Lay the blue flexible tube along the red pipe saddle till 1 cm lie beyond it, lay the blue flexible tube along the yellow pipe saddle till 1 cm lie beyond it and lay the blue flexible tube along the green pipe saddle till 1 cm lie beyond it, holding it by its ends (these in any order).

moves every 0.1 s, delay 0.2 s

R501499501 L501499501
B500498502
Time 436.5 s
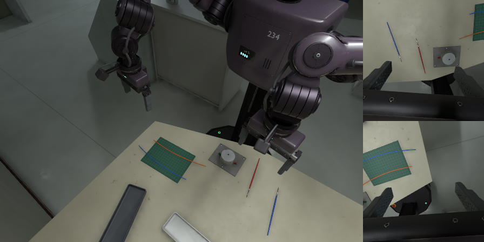C552 R462633376500600500432500573110e472547449 L550626317500600500431500573110e624544309

B501492506
B501484513
B502476519
B503469525
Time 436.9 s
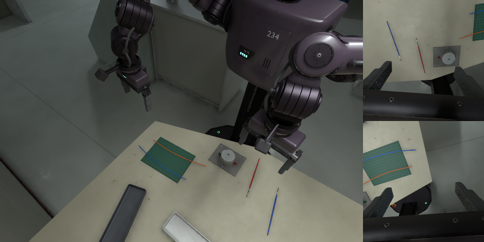C552 R461632376500600501430500572110e469546449 L551626318500600501430500571110e624544312

B504462530
B505456536
R500500501 L500500501 B506451540
B506446544
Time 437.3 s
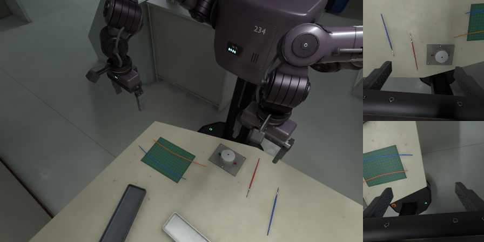C552 R453632375500600500424500565110e455547449 L547626326500600500424500565110e621544327

B506442548
B507438551
B508435552
B509434554
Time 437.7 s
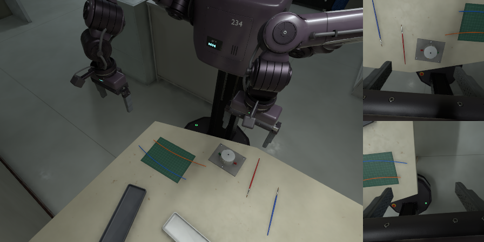C552 R441632372500600500415500553110e432547445 L542626337500600500415500553110e615544349

B509433554
B508434554
B508435553
B508437552
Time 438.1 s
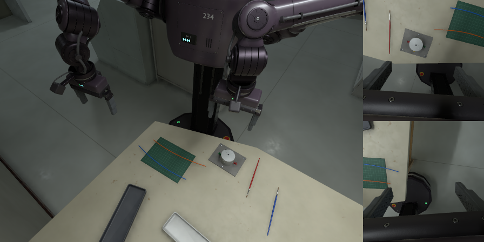C552 R427633367500600500408500539110e407547437 L532626349500600500407500538110e603544372

B507439550
B506443546
B506448542
B505453538
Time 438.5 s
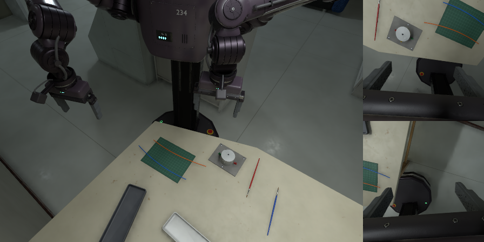C552 R416633360500600500403500524110e385547426 L523626359500600500403500523110e589544392

B504459534
B504466529
B503473522
B502480516
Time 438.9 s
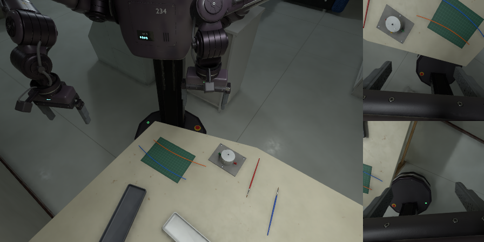C552 R409633354500600500401500514110e372547417 L515626364500600500401500513110e578544405

B501487510
B500494505
B501494505
B503485511
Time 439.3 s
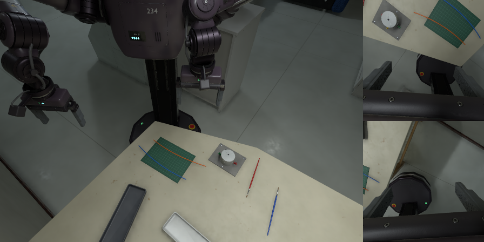C552 R407633352500600501401500510110e367546414 L512626366500600500400500509110e573544409

B506473520
B508463527
B511454534
B513446539
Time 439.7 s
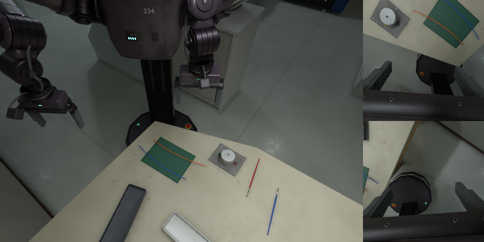C552 R404632347500600500400500505110e360547407 L509626367500600500400500504110e566544413

B514442543
B514440545
B515439546
B515441544
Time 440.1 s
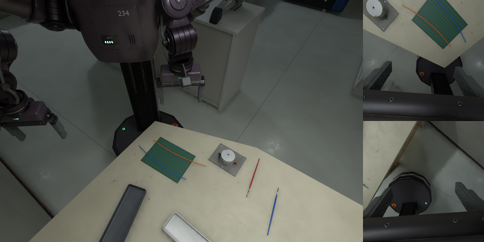C552 R394633335500600500400500492110e343547388 L495626368500600500400500491110e547544421

B514444542
B512449538
B510457532
B508466526
